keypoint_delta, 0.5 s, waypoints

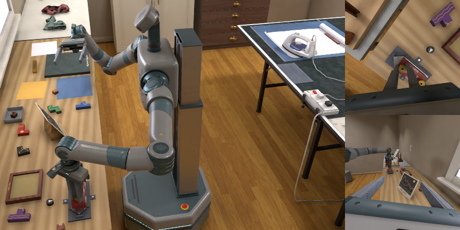R -548 934 1790, -5 23 -97, -99 11 8, 128. L -374 1149 1031, 0 100 0, -87 0 49, 25. Base. Camera 2016, 0 58 81, 100 -1 0

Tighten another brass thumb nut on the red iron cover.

R500500501 L501499500545501514453501488 B500499500
